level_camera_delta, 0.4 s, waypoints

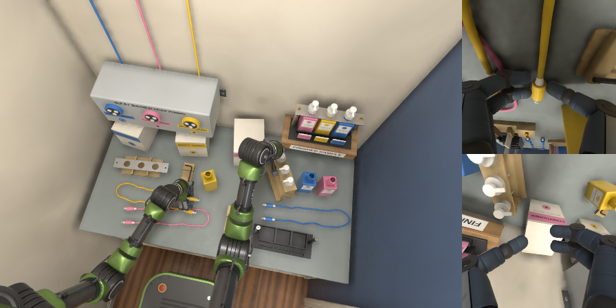R 117 1091 437, -7 97 23, -95 0 -30, 28, tips 0 -23 129, 12 22 131, -12 22 131. L -182 1371 345, 27 96 -9, 22 3 98, 18, tips 0 18 129, 12 -18 129, -12 -16 131. Base. Camera 2173, 0 93 38, 100 1 0

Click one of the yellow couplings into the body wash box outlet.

R500501501500500500501t500500500i500500500m500500500 L500507500499500500496t500500500i500507501m500501499 B500500500
